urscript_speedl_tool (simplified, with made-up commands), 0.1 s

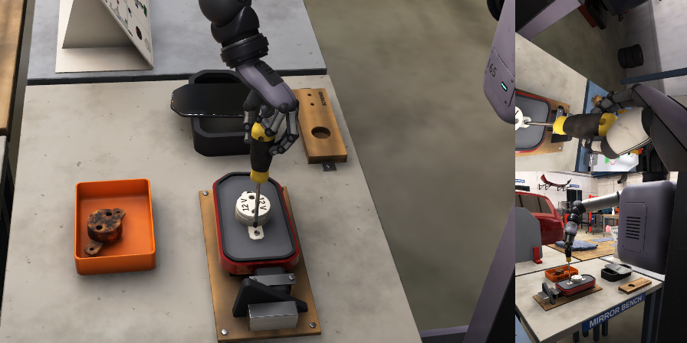R 52 732 881, -16 95 -27, 88 1 -48, 26, tips 10 17 104, 20 55 105, 6 56 105, -8 36 47. Base. Camera 969, 4 67 74, 100 -6 0

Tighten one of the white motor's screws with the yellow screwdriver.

speedl(in_tool([0.005, -0.005, 0.000, -0.70, -0.04, -2.13]), a=5)
rq_move(223)
set_thumb([0.000, 0.000, 0.000])
set_index([0.000, 0.000, 0.000])
set_middle([0.000, 0.000, 0.000])
set_ring([0.000, 0.000, 0.000])
set_base([0.000, 0.000, 0.00])
